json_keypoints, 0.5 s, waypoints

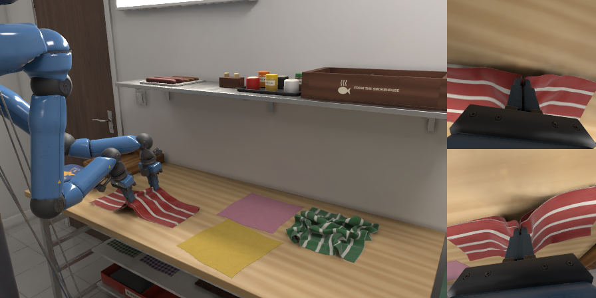R 386 -163 73, 37 4 -93, 1 100 4, 3. L 528 -169 73, 17 -2 -98, -2 -100 1, 7. Base. Camera -571 -1250 724, 80 52 -30, 54 -84 -2
{"right": {"points": [341.4, -167.3, 184.1, 385.8, -174.3, 72.2, 386.0, -151.2, 73.2]}, "left": {"points": [507.4, -166.7, 191.4, 527.8, -182.3, 73.4, 528.3, -155.0, 73.0]}, "base": [0.0, 0.0, 0.000]}

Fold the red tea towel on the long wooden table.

{"right": {"points": [333.7, -168.0, 226.9, 387.1, -172.1, 118.9, 386.4, -149.9, 120.1]}, "left": {"points": [501.4, -149.0, 235.9, 529.3, -169.8, 120.4, 529.1, -145.4, 118.6]}, "base": [0.1, 0.0, 0.000]}
